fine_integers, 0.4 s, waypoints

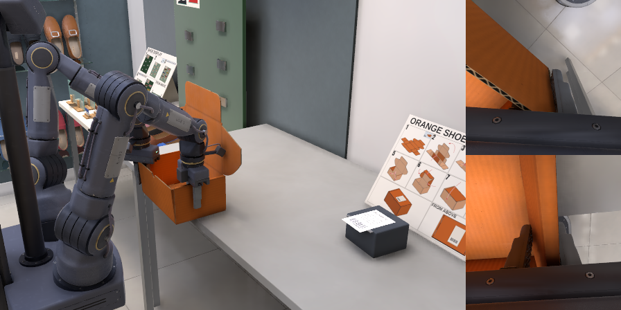R 404 -119 52, 1 1 -100, -3 -100 -1, 26. L 347 121 42, 0 -1 -100, -59 80 -1, 17. Base. Camera -227 -1323 738, 50 78 -37, 84 -54 -1
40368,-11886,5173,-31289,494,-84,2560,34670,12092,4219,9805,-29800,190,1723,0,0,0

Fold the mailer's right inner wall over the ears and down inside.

40418,-12664,5521,-31456,460,6,1217,34645,12176,4019,9838,-29740,103,822,-5,-9,-1
